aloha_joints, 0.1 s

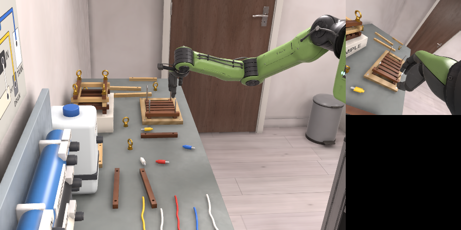R joints 19 48 89 -114 91, 424 -579 162, -1 -14 -99, -33 -93 13, 32, tips 15 23 124, 24 70 125, 6 71 126, -10 40 66. Torso joints 796. Base. Camera 1051 795 784, -38 -82 -43, -92 40 5
[0.327, 0.838, 1.545, -1.985, 1.591, 0.34, 0.015, 0.023, 0.124, 0.024, 0.070, 0.125, 0.006, 0.071, 0.126, -0.010, 0.040, 0.066, 0.796, 0.000, 0.000, 0.000]

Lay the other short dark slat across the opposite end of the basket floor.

[0.329, 0.837, 1.542, -1.983, 1.590, 0.34, 0.015, 0.023, 0.124, 0.023, 0.070, 0.125, 0.006, 0.071, 0.126, -0.010, 0.040, 0.066, 0.796, 0.006, 0.000, 0.033]
